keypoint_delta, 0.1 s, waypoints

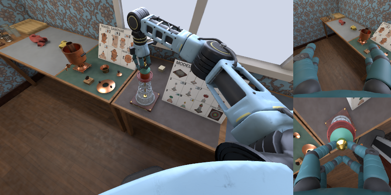R -25 406 495, 2 100 -1, 53 -2 -85, 16, tips 19 -17 131, 19 16 131, -19 6 127, -19 -5 127. L -604 214 168, -43 38 82, 88 0 47, 112, tips 19 66 131, 19 -66 131, -19 -66 131, -19 66 131. Base. Head -18 54. Camera 723, 0 81 59, 100 0 0

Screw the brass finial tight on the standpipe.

R498499505513500489487501508t500516493i500478490m500489494r500511495 L500500499502499500501499502i500500500m500500500r500500500 B499500500 E500500
